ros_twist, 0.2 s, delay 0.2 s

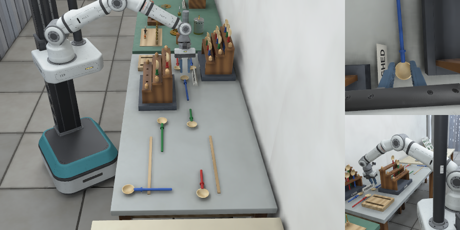R 530 533 917, 32 -17 -93, -47 -89 0, 30. Base. Camera 2025 -464 1969, -68 42 -60, 52 85 0

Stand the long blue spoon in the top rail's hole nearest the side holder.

twist: {linear: {x: 0.029, y: -0.016, z: -0.088}, angular: {x: 0.00, y: 0.00, z: 0.00}}
gripper: {position: 0.030}
cmd_vel: {linear: {x: 0.000, y: 0.000}, angular: {z: 0.00}}
